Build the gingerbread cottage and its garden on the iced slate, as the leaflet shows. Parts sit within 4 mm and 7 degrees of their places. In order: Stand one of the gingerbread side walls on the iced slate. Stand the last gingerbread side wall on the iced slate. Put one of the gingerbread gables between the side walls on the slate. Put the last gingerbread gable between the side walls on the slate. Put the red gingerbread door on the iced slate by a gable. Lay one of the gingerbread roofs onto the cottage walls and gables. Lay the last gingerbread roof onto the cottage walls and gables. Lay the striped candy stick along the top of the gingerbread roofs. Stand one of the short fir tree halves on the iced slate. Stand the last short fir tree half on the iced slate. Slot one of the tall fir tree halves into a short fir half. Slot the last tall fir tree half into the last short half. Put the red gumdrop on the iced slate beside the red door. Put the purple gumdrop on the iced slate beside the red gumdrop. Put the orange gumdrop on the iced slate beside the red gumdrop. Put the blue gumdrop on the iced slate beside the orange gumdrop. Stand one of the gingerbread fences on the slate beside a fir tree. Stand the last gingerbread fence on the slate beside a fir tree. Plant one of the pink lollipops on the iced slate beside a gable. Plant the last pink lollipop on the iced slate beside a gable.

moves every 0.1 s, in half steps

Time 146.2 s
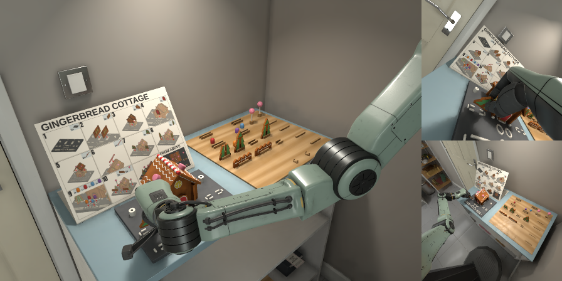C530 R456643397485588544460453579000t520546649i522565651m508554576r487552567e562593375

hold
hold
hold
hold
R501502499501500501500
R503506500504498502500
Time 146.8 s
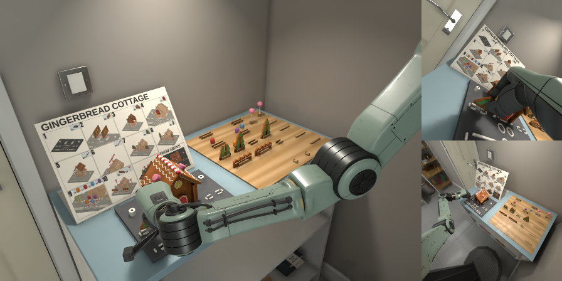C530 R456643397484588544460453579000t520546649i522565651m508554576r487552567e562593375

R503508500507496502500
R503508500504498502500
R500508500
R500504500
R501500501
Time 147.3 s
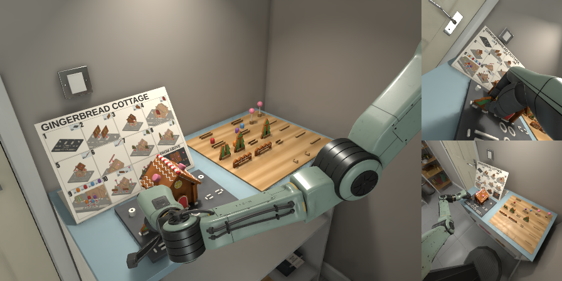C530 R456645398483587547459451577000t520546649i522565651m508554576r487552567e562593374

R503500503
R501500501501500499500
hold
R497502497504500496500
R496504496507500490500
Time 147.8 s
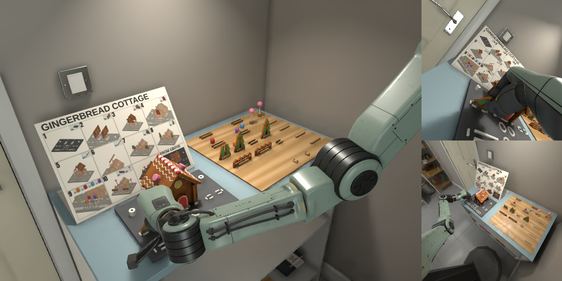C530 R456646398484586548458450576000t520546649i522565651m508554576r487552567e562592374

R496502496507500490500
R500500497
R501498499496500496500
R498498504489500491500
R494496508483500488500
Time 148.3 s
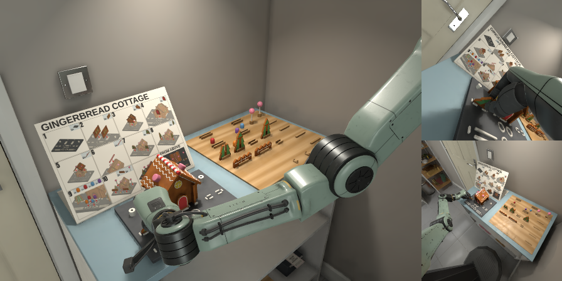C530 R456646397491587548455454576000t520546649i522565651m508554576r487552567e559590373

R491496511479500484500
R490498512478500482500
R490500512478500482500
R490500512479500484500
R493500513479500484500
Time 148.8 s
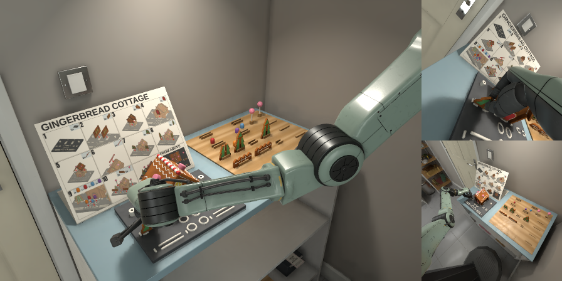C530 R454646400505595529449477583000t520546649i522565651m508554576r487552567e553586378

R494500511482500487500
R497502506490500493500
hold
hold
Rt502507498i501494498
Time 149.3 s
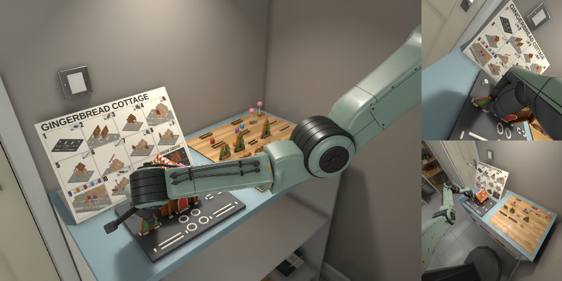C530 R453646400511597521448487585000t520546649i522565651m508554576r487552567e550583380

Rt500501500i500499500
Rt500499500i500501500
R500500500
Rt500499500i500501500
Rt500499500i500501500
Rt500496500i499504500
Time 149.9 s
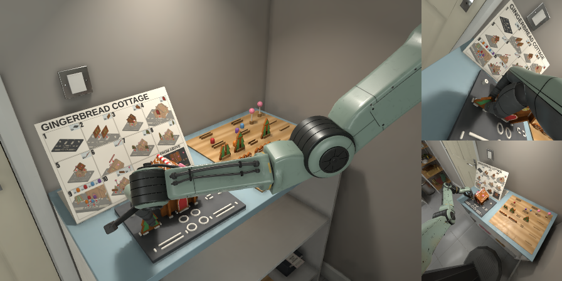C530 R453646400511597521448487585000t520544649i522567651m508554576r487552567e550583380

Rt500492499i499509499m500500502r500498505
Ri499508499m500499509r500499506
Rt500497500i499504500m500499506r500499506
Ri500501500m500497506r500499506
Ri500499500m500498505r500498505
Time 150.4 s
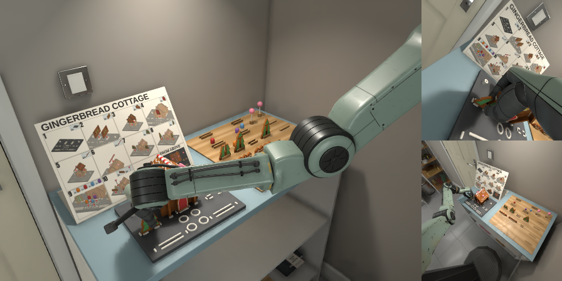C530 R453646400511597521448487585007t519537649i521575650m508552583r487550575e550583380

Rr500498505
hold
Rm500501502
hold
Rm500501502
Rm500501502
R500492500
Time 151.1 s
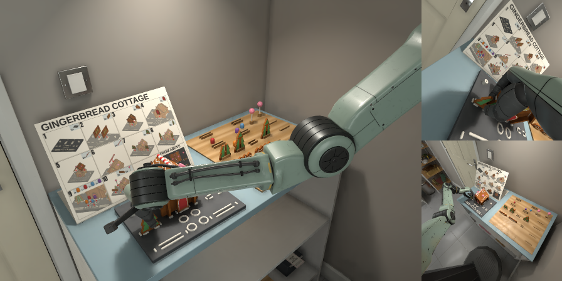C530 R453646400511597521448487585006t520538649i521575650m508552589r487548579e550583380

R501474501
R501454501
R501434501
R504418504
R510408513
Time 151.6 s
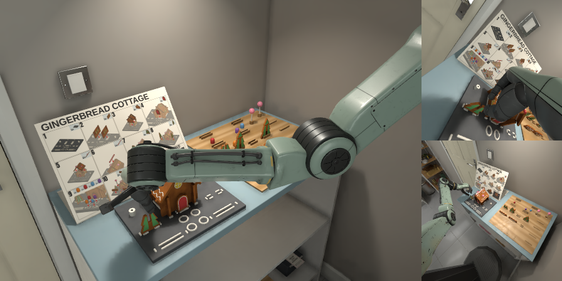C530 R453632401510597521448487585006t520538649i521574650m508552590r487548580e551584381

R518408527497500500500
R530418546
R541434563499500501500
R549456578497500503500
R553476585496500501500
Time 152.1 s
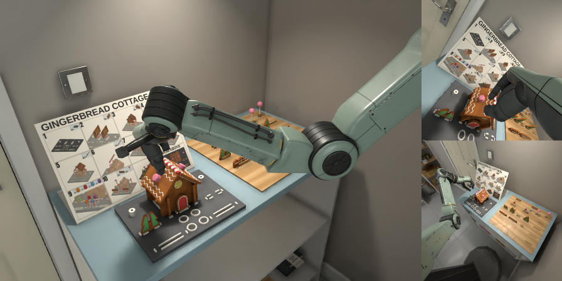C530 R462612414508598519448488585006t520538649i521574650m508552590r487548580e557590388

R557492589496500501500
R557504589497500503500
R557510589496500504500
R557512589496500504500
R556516588497500503500
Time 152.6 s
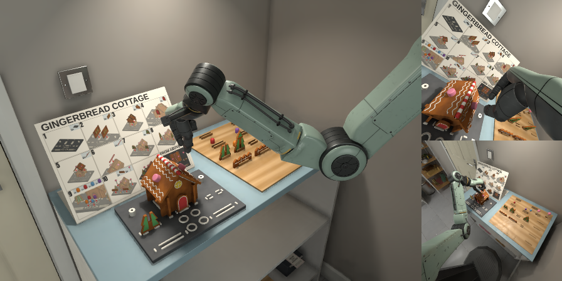C530 R476612436504599515448490585006t520538649i521574650m508552590r487548580e570600399

R554520586497500503500
R556526585497500503500
R554530583497500503500
R554532583496500504500
R554534583496500504500
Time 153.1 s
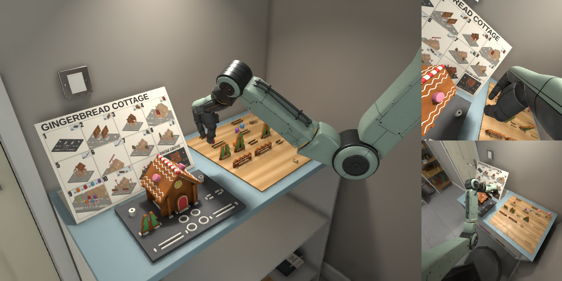C530 R493619461501599510448492585006t520538649i521574650m508552590r487548580e583607408

R553536582497500503500
R552538581497500503500
R552540581496500504500
R550538576
R544536566498500504500
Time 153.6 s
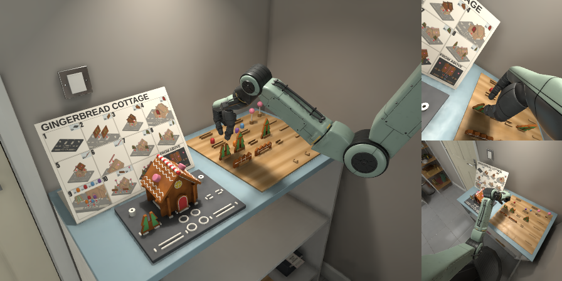C530 R507630483498600506448494585006t520538649i521574650m508552590r487548580e594610414

R530536549
R512536524500500500500
R500532506500500500500
R497516500
R500504500
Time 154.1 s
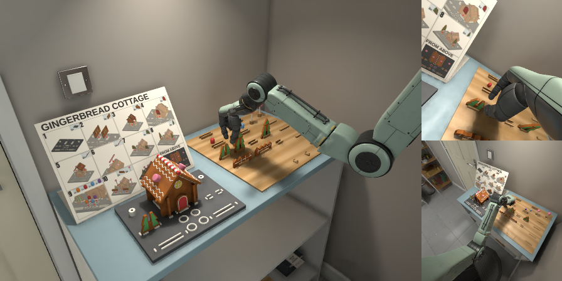C530 R511638490496600505447494585006t519538649i521574650m508552590r487548580e598611415

hold
hold
R494510497
R489522494
R487528493
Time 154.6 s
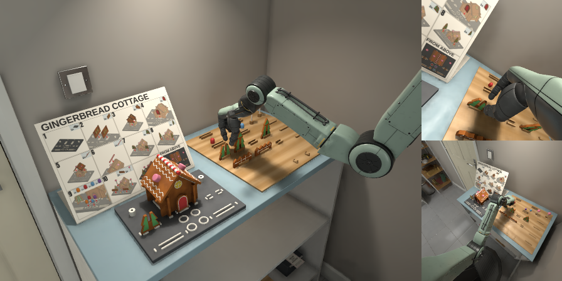C530 R510640489496600505447494585006t519538649i521574650m508552590r487548580e598611414

R486528494
R489526494
R490522496
R494514497
hold
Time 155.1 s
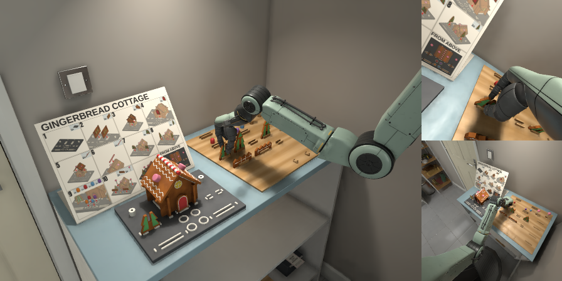C530 R507647488496600505447494585006t519538649i521574650m508552590r487548580e597611413

hold
hold
Rt500504500i500497500
Rt500506500i501496500
Rt500506500i501495500
Rt500506500i501495500
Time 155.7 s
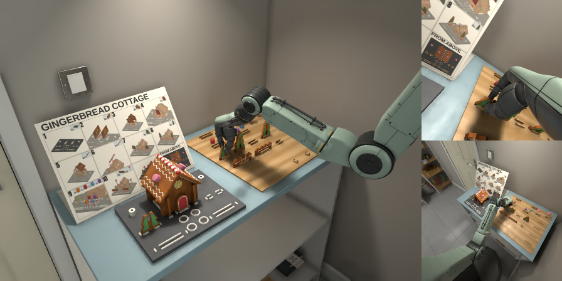C530 R507647488496600505447494585000t520543649i522571650m508552590r487548580e597611413

Rt500505500i500496500
Rt500505500i500495500
Rt500502499i500498499
Rt500505498i501495498m500500498r500500499
R500500500t501509496i502492496m500499496r500500496
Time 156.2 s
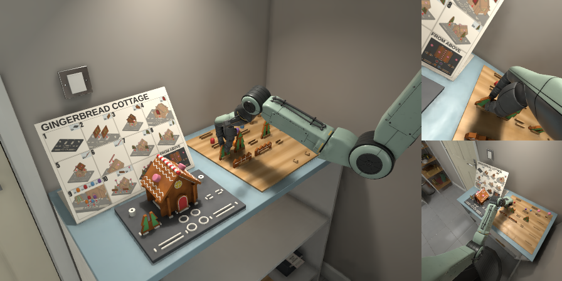C530 R507647488496600505447494585000t519546649i522568650m508552590r487548579e597611413

hold
Rt501509497i501492497m500500496r500500496
Rm500500496r500500497
Rm500500496r500500497
Ri501491498m500500496r500500497
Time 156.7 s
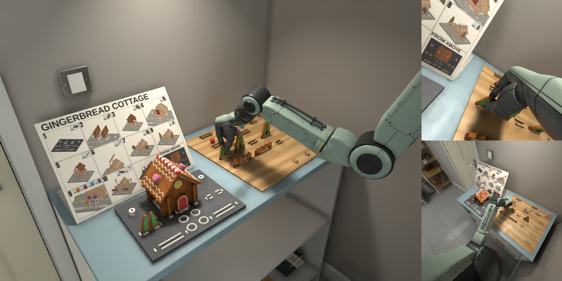C530 R507647488496600505447494585000t519547648i522567649m508552583r487549573e597611413

Rm500500496r500501497
R500490500t501509497m500500496r500501497
R500470500t502510497m500500497r500501497
R499454490501500501500
R498444472504500504500m500501498r500501498
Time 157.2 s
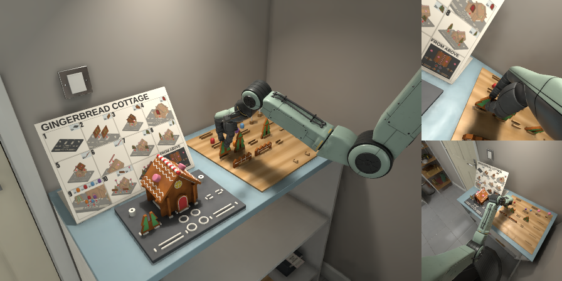C530 R507641487495600506448493585000t519547648i522566650m508552578r487550569e597611414

R496454443507502507500
R494474418510504513500
R491492401512504516500m500501499r499501499
R491500395515502516500
R491502395515502516500
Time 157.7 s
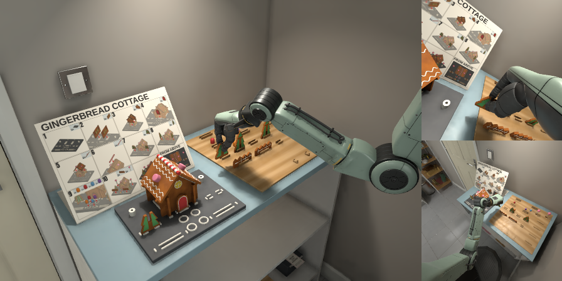C530 R504634466484597517452477584000t519547648i522566650m508554576r486551567e606615402

R490502396514502517500
R488502398511502517500
R490506399512502516500
R491516409511502514500
R493532426507502510500
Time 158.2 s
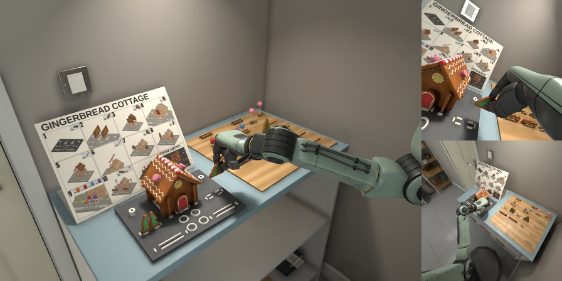C530 R501635439470591530459459582000t519547648i522566650m508554576r486551567e618616394

R496540449503500506500
R497540470
R498528486500500500500
R499512496500500500500
hold
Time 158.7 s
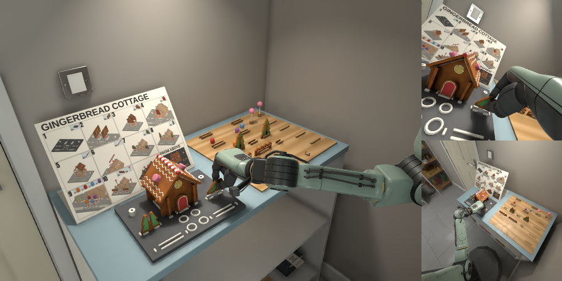C530 R499643431468589532460456581000t519547648i522566650m508554576r486551567e619616394

hold
hold
R501504501501498504500
R503508500501498507500
R503508500503498509500
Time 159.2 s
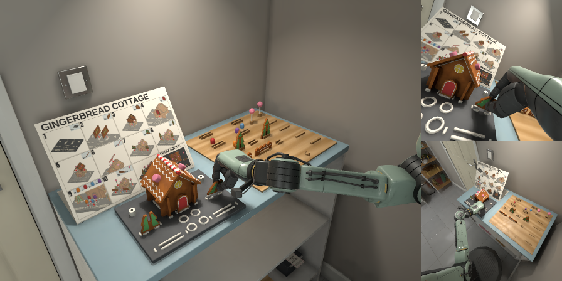C530 R500644431464588532461455580000t519547648i522566650m508554576r486551567e621616394

R501508501504498507500
R501510501501498504500
R501508501
R500506500
hold
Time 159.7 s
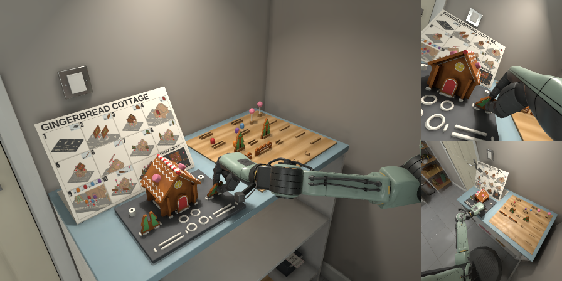C530 R500646431462586533461453579000t519547648i522566650m508554576r486551567e623617394

R501500501
R503500503
R501502501501500499500
R500502500503500497500
R497502497507500493500
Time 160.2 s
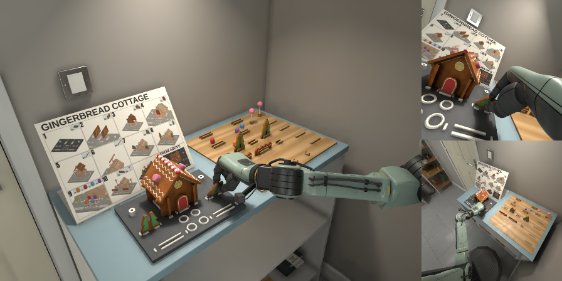C530 R500646431463586534461452578000t520547648i522566650m508554576r486551567e623617394

R494504497507500490500
R496504496504500493500
R500502497
R499500501493500496500
R496498507485500490500
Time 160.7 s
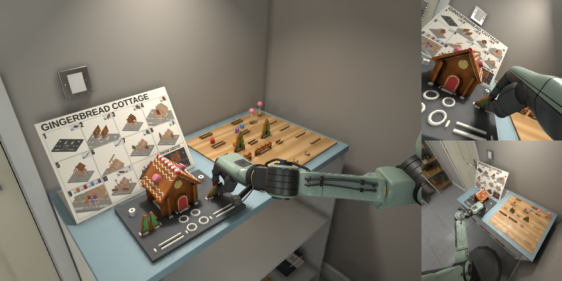C530 R499646431468589534458455579000t519547648i522566650m508554576r486551567e620616394

R491498511481500485500
R490500512479500481500
R491500514478500480500
R491504514478500482500
R491506514478500482500
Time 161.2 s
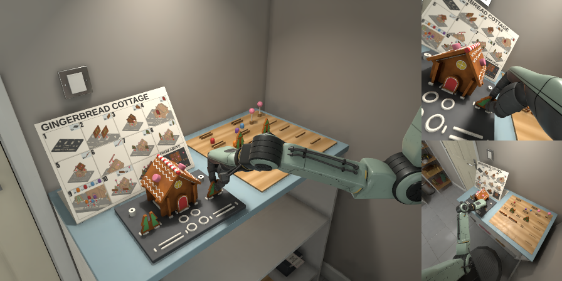C530 R498646433483597515452478585000t519547648i522566650m508554576r486551567e610615395

R491506514479500484500
R503502497506500506500
hold
hold
R500502500
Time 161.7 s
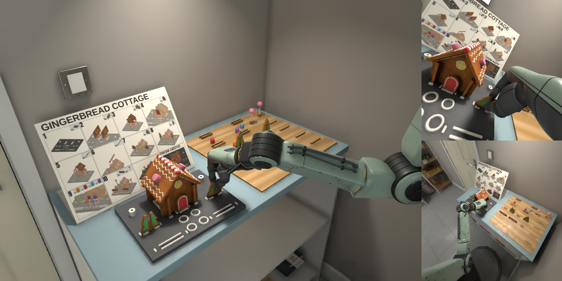C530 R498645433482597515452478585000t519547648i522566650m508554576r486551567e610615395

hold
hold
R501496499503500503500
R507490496507500510500t502508497i501491496
R509490495510500516500t502505499i501494498
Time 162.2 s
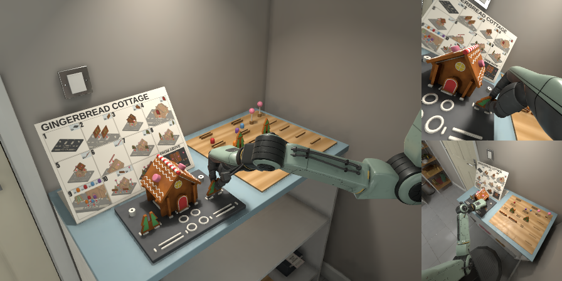C530 R498644433477596519454473584000t519547648i522566650m508554576r486551567e612616395

R510496493512500519500t502503500i501496499m500500501r501500502
R509500492512500519500m500500503r501499503
R507502493511500517500t501504499
R504502496507500510500m500499503r500499502
hold
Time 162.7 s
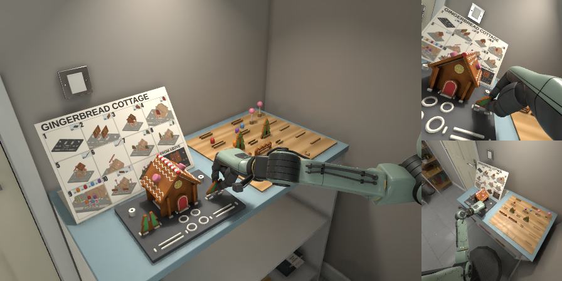C530 R499644432465590527458459581000t520547649i522567650m508553579r487550570e621616394

R500500500501500501500t501503499r500500501
Rm500500501r500500501
hold
hold
R501502501
R501506501497498500500
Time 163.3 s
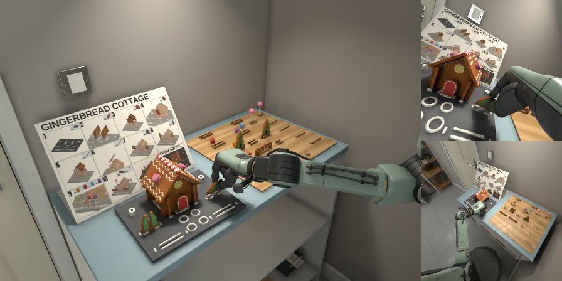C530 R499644432465590527458459581000t520546649i522567650m508553580r487550571e621616394

R501510501
R501510501
R500506500
R500504500
hold
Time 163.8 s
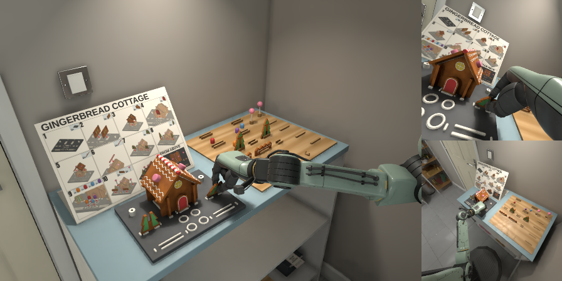C530 R499646432465590526457460581000t520546649i522567650m508553580r487550571e622616394

R501502501
hold
R501502501501500499500t501505498i500496498
R499502499504500496500t501506498i500495498
R496502496507500490500t501507498i500494498m500500498r500500499
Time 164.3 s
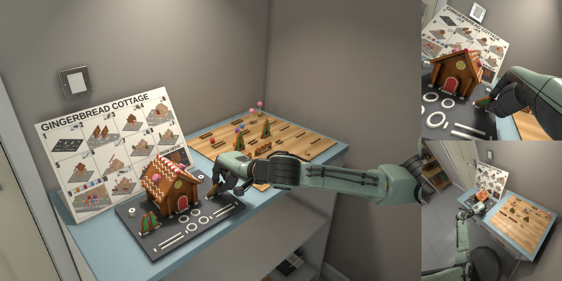C530 R500646431467590528456459580000t520547648i522567650m508553580r487550571e622616394

R496502496506500492500i501493498m500501497r500501498
Rt501505499i501495498r500501497
R500500500496500496500t501504499i500497499m500500499r500500499
R497500503489500491500m500499501r500499501
R493498510485500487500m500499502r500499502
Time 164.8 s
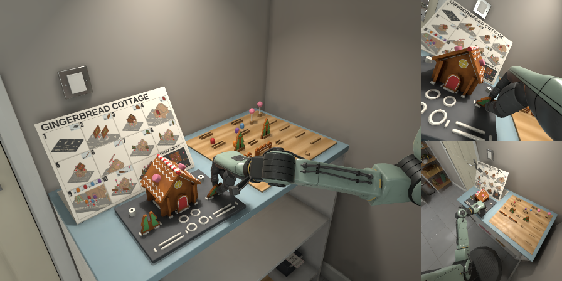C530 R499646431473593525454465581000t520546649i522567650m508553578r487550570e618616394

R490498512481500483500t501504499m500500502
R490500512476500481500i501496499r500500501
R491504514478500482500t501505498i501495498
R491504514479500484500t501507498i501493498m500500499r500501499
R490502512478500482500t501508497i501493497m500500497r500501498
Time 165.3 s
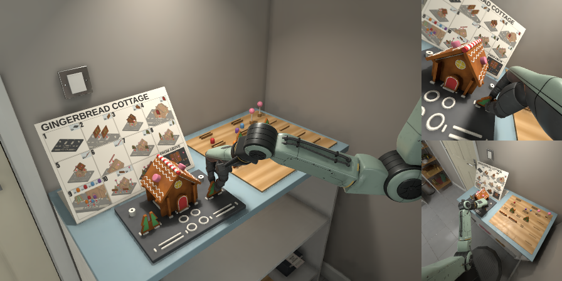C530 R497646434488599505450490586000t520546649i522566650m508553579r487551570e607615396

R493504510483500485500t501510497i501492497r500501497
R496506507492500491500m500501497
hold
hold
R503498497506500506500
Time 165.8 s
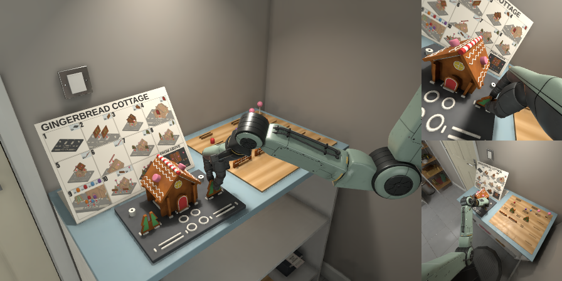C530 R497646435493600499450497586000t520547648i522566649m509554576r487551568e601614398

R503490497510500510500
R506490494515502516500
R510494490518500522500t501506498i501495498
R513498488519500523500t501507498i501493498
R513500488521500522500t501508498i501492498
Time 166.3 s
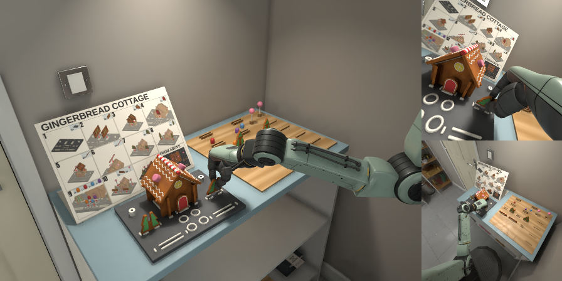C530 R498644433477596515452475584000t520547648i522566650m509554576r487551568e612616395

R512500489518500522500t501509497i501491497
R507500490516500520500
R504500493511500512500t501508498i501493498
R503500497504500504500t501507498i501494498
R500500500t501504499i500497499m500500501
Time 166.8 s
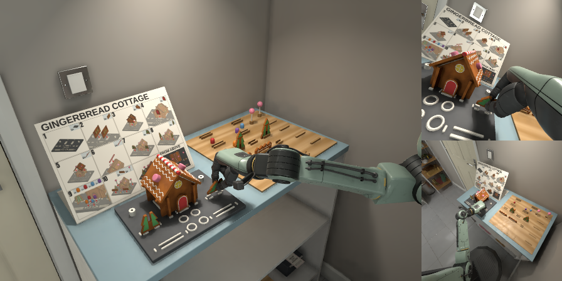C530 R499644432466591524456462581000t520547649i522566650m509554576r487551568e621616394

Rm500499503r500499502
hold
Rm500499503r500499503
R500500500500498500500
R500504500500496503500
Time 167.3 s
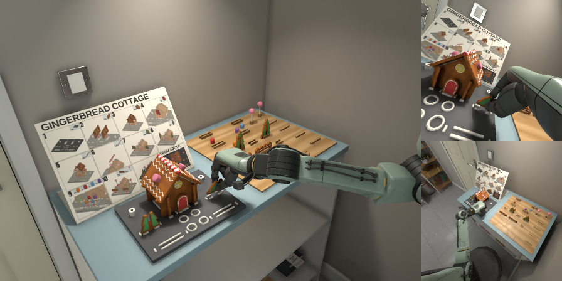C530 R499644432465591524455462581000t520547649i522567650m509553580r487550571e621616394

R501508501500496506500
R501510501
R501510501
hold
R500504500
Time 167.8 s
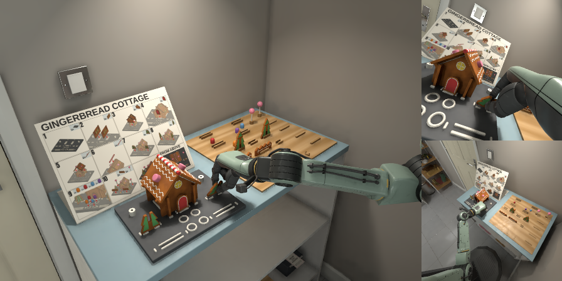C530 R499646432463590523455461580000t520547649i522567650m509553580r487550571e623617394

hold
R501500501
R501500501501500499500
R500500500503500497500
R497502497504500493500
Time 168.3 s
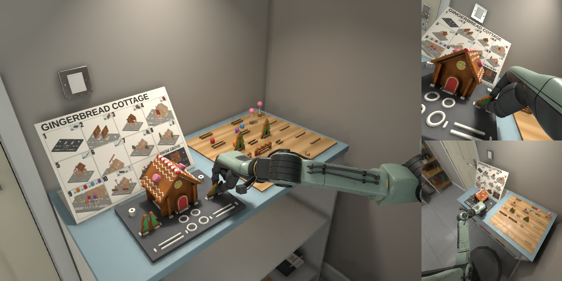C530 R499647432465590525454460579000t520547649i522567650m509553580r487550571e623617394

R496502496507500490500
R497502494
R500500497500500497500
R499498501493498493500
R494498506486498488500
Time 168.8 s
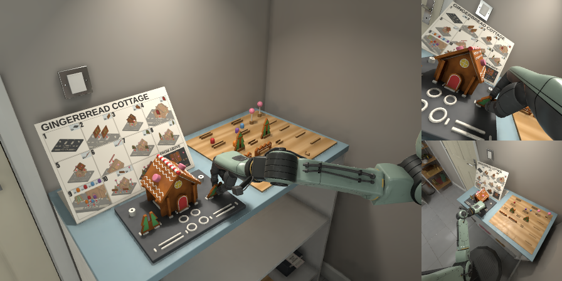C530 R499647431471593524451464579000t520546649i522567650m509553580r487550571e620616394

R493498510481500485500
R491498511478502482500i501495499m500500501
R490498512478500482500t501505498i501494498m499500500
R490500512478500482500t501506498i501493498m500500499r500501499
R491500511478500482500t501508498m500501497r500501498
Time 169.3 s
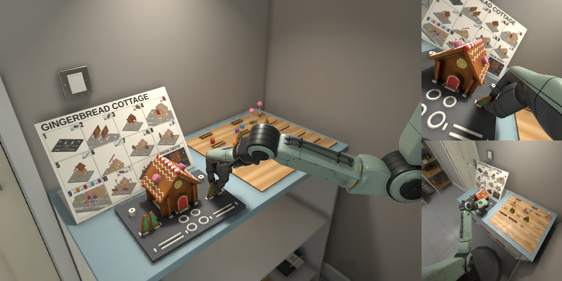C530 R497647434486599504448489584000t520546648i522566650m508553580r487551571e609615396

R493500510481500483500t501505499i501497499
R496500507t500504499m499500500r500499500
R497502503497500497500m500499502r500499501
Ri500496499r500499502
Ri500495498r500500501
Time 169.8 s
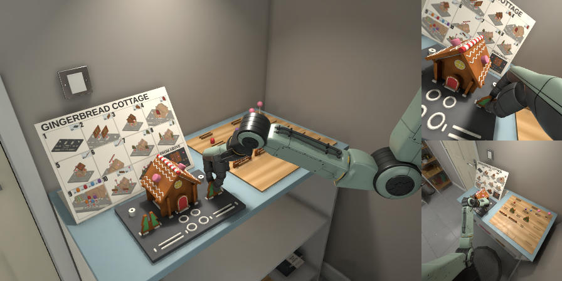C530 R496647434492600497447498585000t520546649i522567650m508553580r487550571e602614398

R500502500500500500500t501506498i501494498r500501500
Rt501504499i501496499
Rt500503499i500497499
Rt500501500i500499500r500499500
Rt500499500i499500500
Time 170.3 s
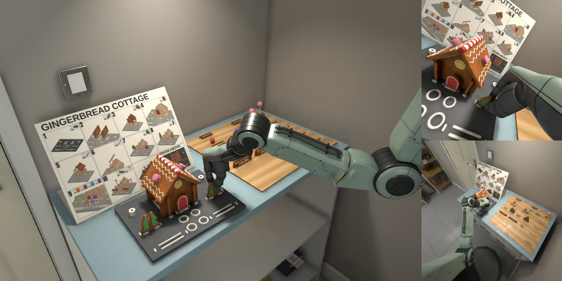C530 R496647434492600497447499585000t520546649i522567650m508553580r487550571e602614398

Ri500501500
Rt500499500
Rt500499500i500501500
Rt500497500i499504500
R500498500t500493500i499507500m500500503r500499503
Rt500494500m500499506r500499506
Ri500503500m500500506r500499507
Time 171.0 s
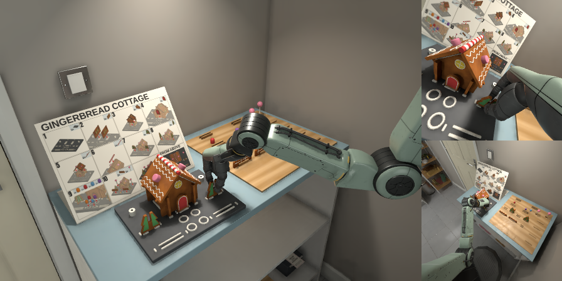C530 R496647434492600497447499585005t519539649i521573650m508552583r487549574e602614398

Ri500501500m499500506r500500505
Rm499500503r500500503
Rm500500503r500500502
hold
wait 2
R500496500
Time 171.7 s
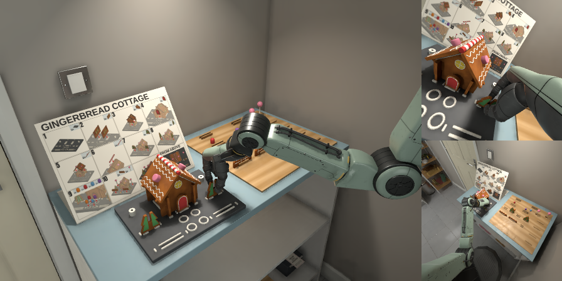C530 R496647434492600497447499585006t519538649i521574650m508552589r487549580e602614398

R500482500
R501462501
R503444506
R508434514
R523446542
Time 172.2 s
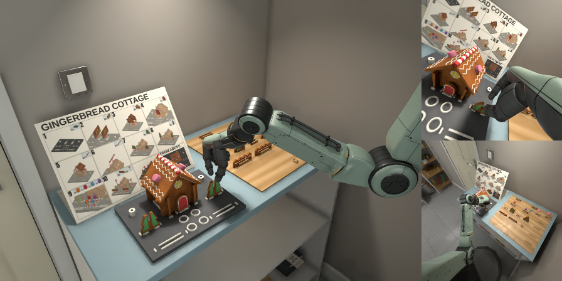C530 R497636436492600497447498585006t520538649i521574650m508552589r487549580e600613399

R539464567501500499500
R549482580
R549490583503500497500
R549494583
R550494585504500499500
